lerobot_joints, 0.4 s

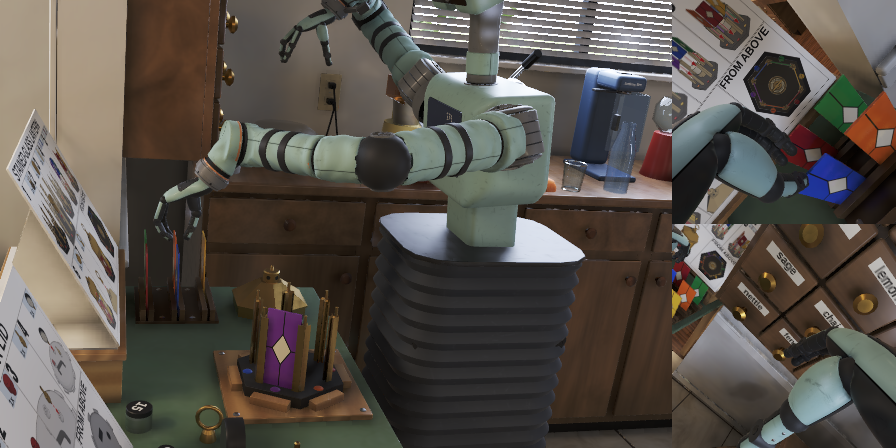R joints 129 97 -75 134 -110 106 -147, 346 -227 448, 0 0 -100, 100 0 0, 81, tips 13 -10 103, 18 89 104, 3 90 105. L joints 81 45 -73 81 75 -72 78, 632 128 160, 0 0 -100, -100 7 0, 18, tips 13 -24 104, 18 -54 105, 3 -54 105. Torso joints 266. Base. Camera 745 1551 649, -26 -92 -30, -96 24 11
{"right_j1.pos": 129.3, "right_j2.pos": 96.5, "right_j3.pos": -75.1, "right_j4.pos": 133.7, "right_j5.pos": -110.2, "right_j6.pos": 106.2, "right_j7.pos": -146.7, "right_grip.pos": 100, "right_thumb_x.pos": 12.6, "right_thumb_y.pos": -10.4, "right_thumb_z.pos": 103.3, "right_index_x.pos": 17.8, "right_index_y.pos": 89.0, "right_index_z.pos": 104.3, "right_middle_x.pos": 3.4, "right_middle_y.pos": 89.6, "right_middle_z.pos": 105.3, "left_j1.pos": 80.9, "left_j2.pos": 44.9, "left_j3.pos": -72.6, "left_j4.pos": 81.3, "left_j5.pos": 75.3, "left_j6.pos": -72.4, "left_j7.pos": 77.8, "left_grip.pos": 22, "left_thumb_x.pos": 12.7, "left_thumb_y.pos": -24.0, "left_thumb_z.pos": 104.2, "left_index_x.pos": 18.1, "left_index_y.pos": -54.2, "left_index_z.pos": 104.7, "left_middle_x.pos": 3.3, "left_middle_y.pos": -54.0, "left_middle_z.pos": 104.6, "t1.pos": 265.6, "forward.pos": 0.0, "left.pos": 0.0, "turn_left.pos": 0.0}

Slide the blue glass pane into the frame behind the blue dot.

{"right_j1.pos": 129.3, "right_j2.pos": 96.5, "right_j3.pos": -75.1, "right_j4.pos": 133.7, "right_j5.pos": -110.2, "right_j6.pos": 106.2, "right_j7.pos": -146.7, "right_grip.pos": 100, "right_thumb_x.pos": 12.6, "right_thumb_y.pos": -10.3, "right_thumb_z.pos": 103.3, "right_index_x.pos": 17.8, "right_index_y.pos": 89.0, "right_index_z.pos": 104.3, "right_middle_x.pos": 3.4, "right_middle_y.pos": 89.6, "right_middle_z.pos": 105.3, "left_j1.pos": 79.5, "left_j2.pos": 44.3, "left_j3.pos": -73.0, "left_j4.pos": 80.9, "left_j5.pos": 73.4, "left_j6.pos": -71.1, "left_j7.pos": 77.9, "left_grip.pos": 22, "left_thumb_x.pos": 12.5, "left_thumb_y.pos": -24.4, "left_thumb_z.pos": 104.3, "left_index_x.pos": 18.1, "left_index_y.pos": -54.9, "left_index_z.pos": 104.7, "left_middle_x.pos": 3.3, "left_middle_y.pos": -54.0, "left_middle_z.pos": 104.6, "t1.pos": 265.6, "forward.pos": 0.0, "left.pos": -0.1, "turn_left.pos": 0.0}
